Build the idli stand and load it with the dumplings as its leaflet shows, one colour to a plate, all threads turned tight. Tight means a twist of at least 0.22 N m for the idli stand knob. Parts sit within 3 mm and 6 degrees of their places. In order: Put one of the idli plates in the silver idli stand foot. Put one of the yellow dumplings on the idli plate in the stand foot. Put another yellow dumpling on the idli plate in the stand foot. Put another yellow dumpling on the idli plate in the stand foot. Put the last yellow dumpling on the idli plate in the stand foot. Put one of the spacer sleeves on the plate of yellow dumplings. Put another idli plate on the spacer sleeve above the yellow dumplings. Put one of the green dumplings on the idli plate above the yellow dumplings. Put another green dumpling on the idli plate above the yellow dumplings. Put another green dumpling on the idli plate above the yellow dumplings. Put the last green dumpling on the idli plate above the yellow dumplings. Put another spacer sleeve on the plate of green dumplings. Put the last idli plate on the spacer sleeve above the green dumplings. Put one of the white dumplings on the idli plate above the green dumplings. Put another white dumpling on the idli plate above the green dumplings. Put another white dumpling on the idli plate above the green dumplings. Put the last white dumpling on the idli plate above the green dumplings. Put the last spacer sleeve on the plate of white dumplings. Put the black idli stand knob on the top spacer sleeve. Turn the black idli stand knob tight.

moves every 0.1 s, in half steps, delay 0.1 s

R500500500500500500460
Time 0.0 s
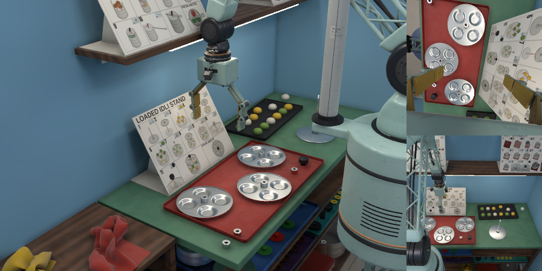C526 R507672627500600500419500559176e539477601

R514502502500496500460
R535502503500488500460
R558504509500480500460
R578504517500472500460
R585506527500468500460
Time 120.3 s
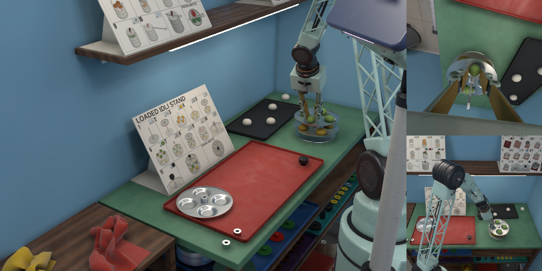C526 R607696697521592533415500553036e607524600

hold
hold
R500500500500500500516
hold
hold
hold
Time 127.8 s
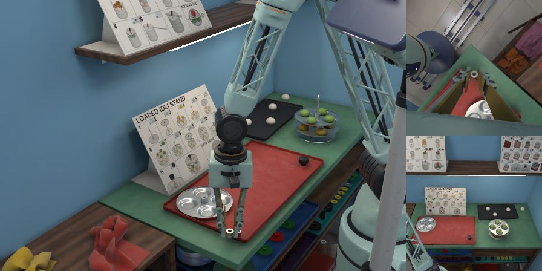C526 R512712530499600499400499506023e561521530

R556474593
R557478595505500497500
R558478594
R555478591
R554478589
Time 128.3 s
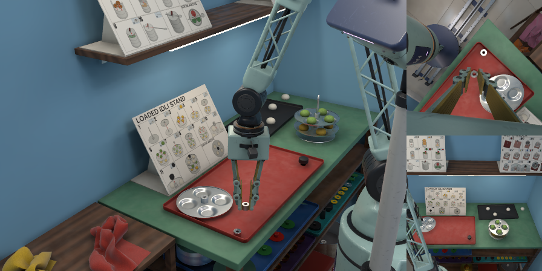C526 R526705555498600497400498506023e578515543

R553480588
R553480588
R552480586
R552480586
R552480586
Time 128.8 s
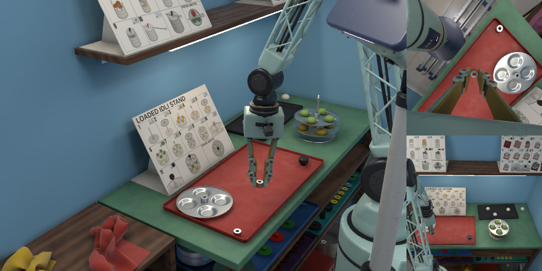C526 R540699578497600497400498506023e591512550

R550480587
R552480586
R553480588
R554478589
R555478591
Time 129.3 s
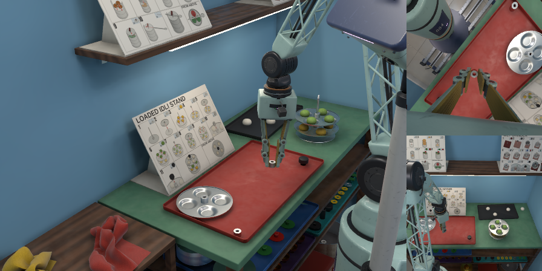C526 R553693601497600497400497506023e601511555

R556478593
R557478595
R555478596
R557478595
R557478595
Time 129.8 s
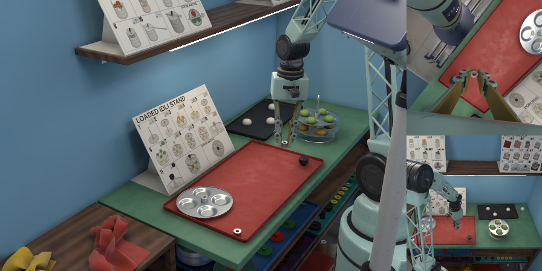C526 R567687625497600498400497506023e607511561

R557478595
R555478596
R555478596
R555478596
R557478595
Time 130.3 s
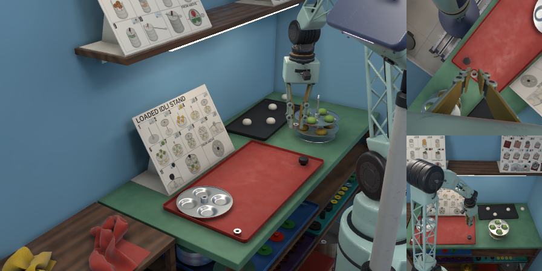C526 R582681650498600498400498506023e610513571

R557478595
R555480596
R555478596
R555478596
R555478596
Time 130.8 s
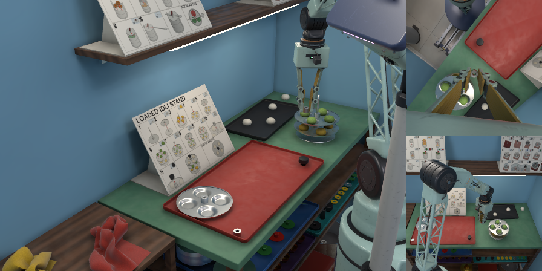C526 R596675675498600498400498506023e614517584

R555478596
R555478596
R554480594
R550484587
R540494571
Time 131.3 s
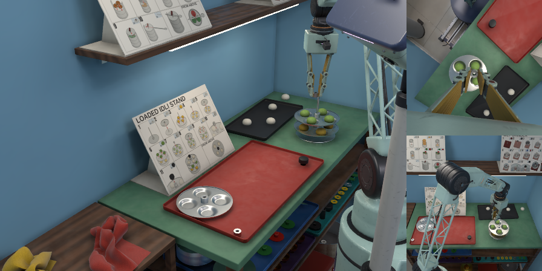C526 R611668700499600498400499506023e619522599

R531502552
R515506526
R504506509
hold
hold
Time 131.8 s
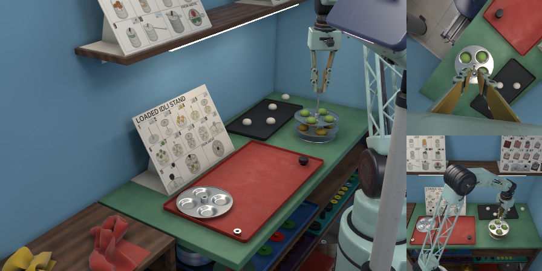C526 R616669709500600500400500506023e621526607

hold
R500512500
R499524498
R499534498
R499538498
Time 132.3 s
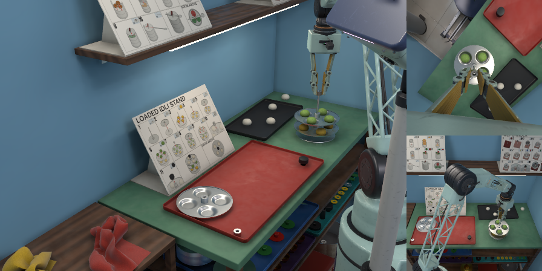C526 R616672709500600500400500506023e621526607

R500556500
R500572500
R500572500
R500560500
R500536500
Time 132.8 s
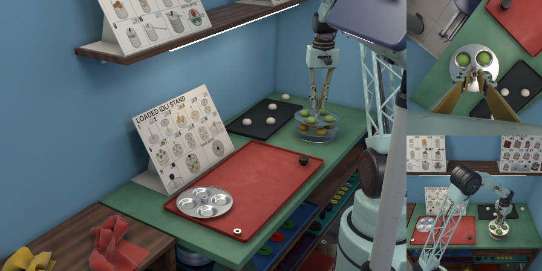C526 R616689709500600499400500506023e620531615

R500516500
hold
R500500500
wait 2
R500500500500500500529
hold
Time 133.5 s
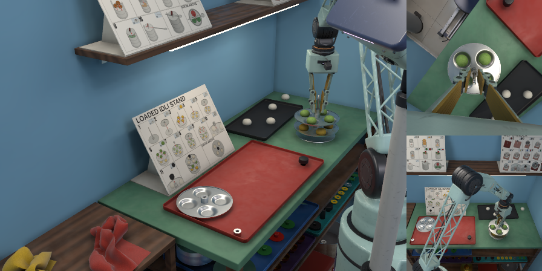C526 R616692709500600500400500506023e620532618

hold
hold
hold
hold
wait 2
R495484489
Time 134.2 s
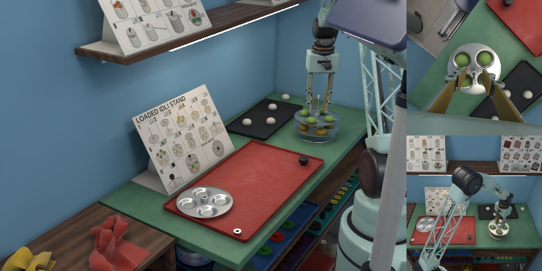C526 R616692709500600500400500506052e620532618

R487470475
R470474446500498500500
R456494421
R449506407
R450508404500498500500
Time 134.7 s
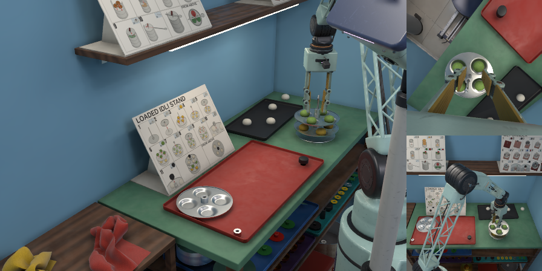C526 R610688698500600500400500505052e618527608

R448510405
R446510406496498502500
R442510411
R436510413496498502500
R431510416496496502500
